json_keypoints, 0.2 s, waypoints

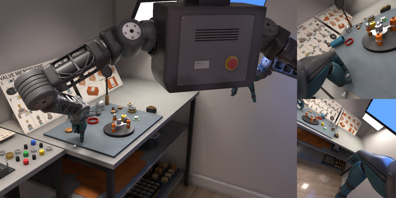R 330 -418 168, 0 0 -100, 86 50 1, 96, tips 15 -12 123, 21 106 124, 4 106 125, -13 107 122. L 355 386 28, 0 0 -100, -100 1 0, 4, tips 15 -31 125, 16 -57 126, 7 -44 74, -10 -40 66. Base. Camera -975 498 738, 89 -28 -37, -29 -96 3
{"right": {"points": [329.2, -418.9, 288.2, 279.5, -447.6, 167.9, 379.8, -389.2, 168.5], "thumb": [14.9, -12.0, 123.1], "index": [21.1, 105.7, 124.2], "middle": [3.9, 106.3, 125.3], "ring": [-12.5, 106.7, 121.6]}, "left": {"points": [355.9, 385.9, 147.9, 343.4, 385.9, 28.0, 367.4, 385.8, 27.9], "thumb": [15.0, -31.5, 124.7], "index": [16.1, -57.3, 126.0], "middle": [6.7, -43.6, 73.7], "ring": [-9.9, -40.0, 65.9]}, "base": [0.0, 0.0, 0.000]}

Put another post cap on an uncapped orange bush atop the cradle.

{"right": {"points": [329.4, -418.9, 288.3, 279.7, -447.6, 167.9, 380.0, -389.3, 168.6]}, "left": {"points": [355.9, 386.0, 147.9, 345.5, 385.9, 27.9, 365.5, 385.8, 27.9], "thumb": [16.0, -44.5, 120.7], "index": [18.1, -45.3, 122.0], "middle": [6.7, -43.5, 70.8], "ring": [-9.9, -39.9, 63.1]}}
